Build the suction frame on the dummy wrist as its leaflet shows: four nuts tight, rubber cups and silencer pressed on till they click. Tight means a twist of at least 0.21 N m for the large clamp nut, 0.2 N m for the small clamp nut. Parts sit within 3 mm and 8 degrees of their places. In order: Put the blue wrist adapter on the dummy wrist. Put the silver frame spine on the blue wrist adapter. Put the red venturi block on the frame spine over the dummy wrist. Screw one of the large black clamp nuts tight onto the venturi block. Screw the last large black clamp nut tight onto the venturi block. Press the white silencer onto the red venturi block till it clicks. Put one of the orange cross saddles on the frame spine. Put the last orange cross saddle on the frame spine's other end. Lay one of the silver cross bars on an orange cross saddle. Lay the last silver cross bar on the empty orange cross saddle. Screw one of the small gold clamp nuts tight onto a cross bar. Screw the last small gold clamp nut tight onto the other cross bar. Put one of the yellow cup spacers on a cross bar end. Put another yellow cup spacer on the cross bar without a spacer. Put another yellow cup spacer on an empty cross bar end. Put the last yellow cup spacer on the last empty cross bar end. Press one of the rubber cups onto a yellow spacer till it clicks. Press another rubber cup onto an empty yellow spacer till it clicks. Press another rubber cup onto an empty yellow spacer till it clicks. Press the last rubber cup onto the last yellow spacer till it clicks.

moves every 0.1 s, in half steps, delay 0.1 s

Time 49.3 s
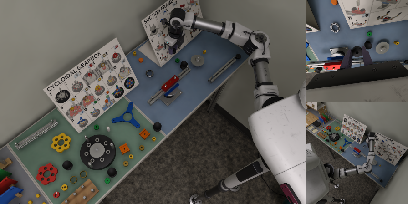C563 R529763458500600501557500582028e615715435

R475488396498462498500
R479496390498460498500
R482498385500460500500
R483500389500462500500
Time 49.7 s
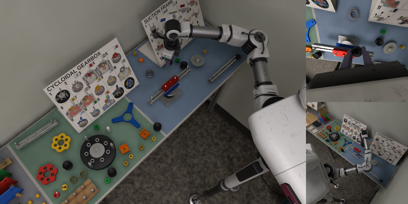C563 R524760437500600500532500595028e612714435

R486510403498468500500
R489520423498474500500
R492534455498484500500
R496540480
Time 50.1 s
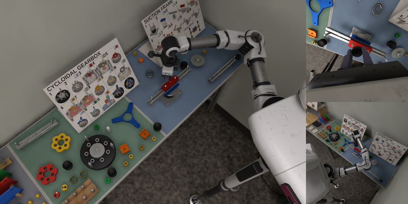C563 R521763418500600500511500599028e608716435

R500530496
hold
R500500500
hold
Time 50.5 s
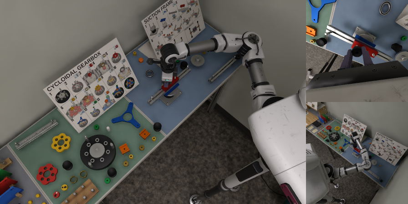C563 R521768417500600500510500600028e608718435

hold
R498502500
R496502500502500500500
R496504500
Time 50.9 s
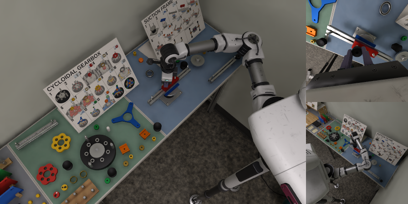C563 R520768417500600500510500600028e608718435

R498506500
R500510500
R500514500
R500514500
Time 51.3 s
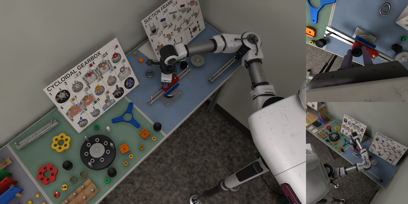C563 R520770417500600501510499600028e607718435

R500514500
R500514500
R500514500
hold
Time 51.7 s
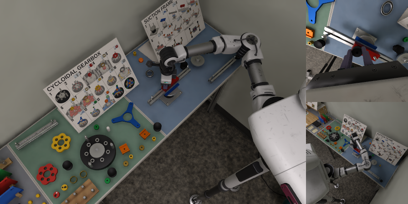C563 R520772417500600500510500600029e608720435

hold
R500504500500516500500
R500502502500536500500
R500502502500568500500
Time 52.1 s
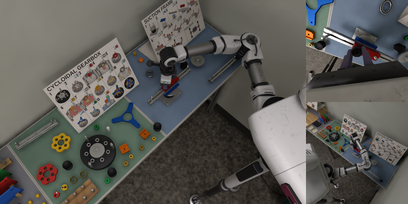C563 R520772417500600500521500598028e608719435

R500502500500598500500
R500502500500614500500
R500502500500616502500
R500502500500616502500
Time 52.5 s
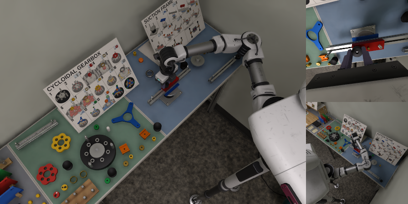C563 R520772417500600500582500557028e608717435

R500502498500616502500e500492498
R500502498500616502500
R498502498500616502500
R498502498500616502500
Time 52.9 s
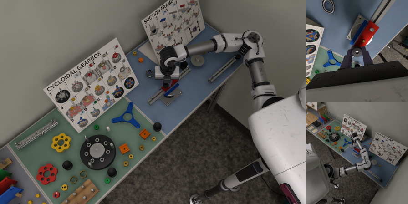C563 R520773417500600500598500478028e608714434

R498502498500616502500
R496502498500616502500
R496502498500616502500
R496502498502616502500
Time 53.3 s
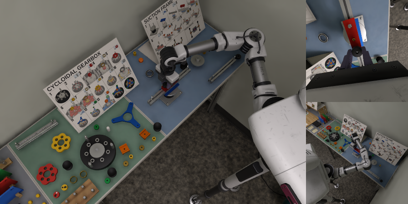C563 R521773417500600500550500413028e608710434

R496502500502616502500
R494502501502616502500
R494502501502616502500
R494502501502616502500
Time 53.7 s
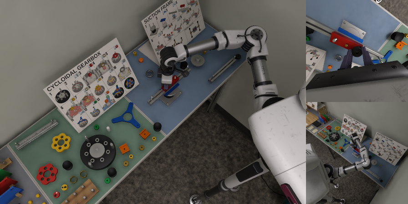C563 R521773417500600500470500405028e608705432

R494502503502616502500
R494502503502616502500e495478493
R496502502502616500500
R497502504502616500500e498502500
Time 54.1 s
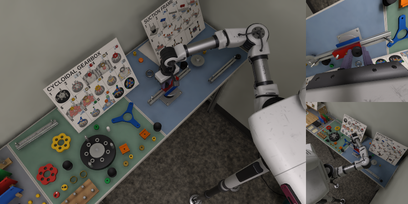C563 R520773416500600500409500458028e608700431

R497502504502616500500e498506502
R497502504502618500500
R497502504502618500500e498502500
R498502504502616500500e498508502
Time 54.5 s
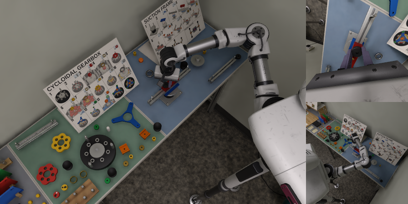C563 R520773416500600500408500539028e608701431

R498502504502608500500
R500502504502570500500
R500502504502528500500
hold
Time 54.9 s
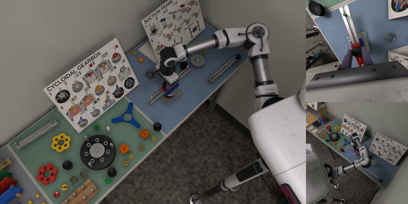C563 R520773417500600500439500579028e608700431

hold
R500502504502500500510
hold
hold
hold
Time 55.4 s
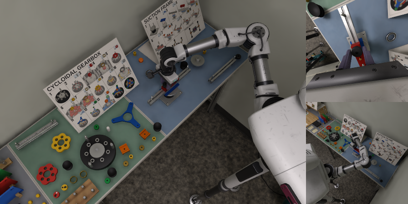C563 R520773417500600500440500580038e608700431

R500500500500492500500
R500500498500454500500
R500500500500412500500
R500500500500388500500
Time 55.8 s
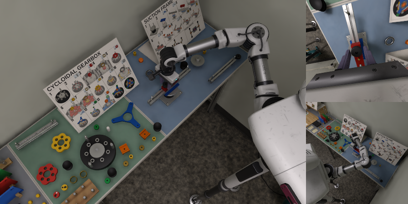C563 R520773417500600500418500557038e608702431

R500498500500384500500
R500498500502384500500
R500500500502386500500e497528506
R500500500500386498500
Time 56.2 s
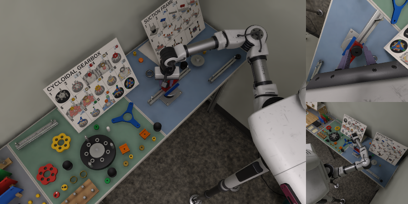C563 R520773417500600501405500469038e608707433

R500500500500384498500
R498500500500384500500
R500500500500384500500
R500500500500386500500
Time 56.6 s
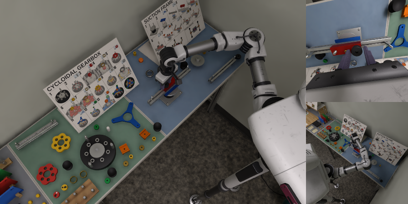C563 R520773417500600501450501414038e608711434

R500500500500386500500
R500500500500384498500
R500500500500384498500
R500498500500384500500
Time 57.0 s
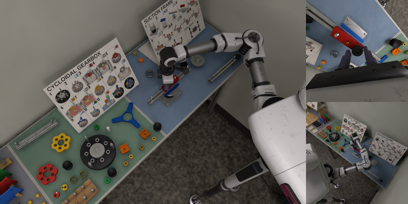C563 R520773417500600501529500404038e608715434

R500500500500386500500
R500500500500386500500
R500500500500384500500e498520502
R500500500500384498500
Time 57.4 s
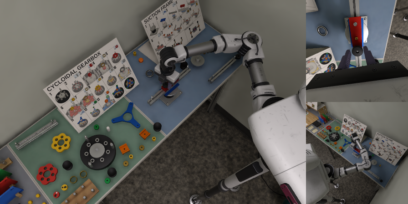C563 R520772417500600501590501456038e608718435

R500500500500384498500
R498498500500384500500
R500500500500386500500
R500500500500386498500
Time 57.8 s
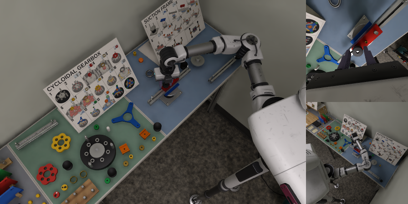C563 R520772417500600501593500537038e608720435

R500500500500384498500
R500498500500384500500
R500500500500392500500
R500500500500430500500
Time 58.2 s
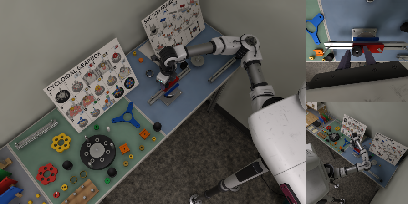C563 R520772417500600500531500595038e607722435

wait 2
R502500500500500500461
hold
R500500500
hold
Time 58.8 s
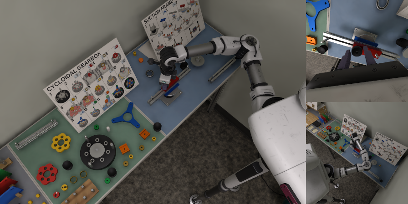C563 R520772417500600500526500597038e608722435

hold
hold
R500500500500508500500
R500500500500546500500e500500500
